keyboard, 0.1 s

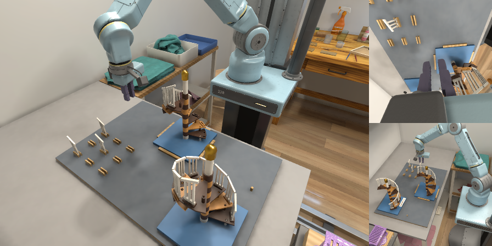R -187 357 572, 0 100 1, 47 -1 88, 14. Base. Camera 566, -1 64 77, 100 1 0

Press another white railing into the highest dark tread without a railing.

> a20 f15 s12 e1
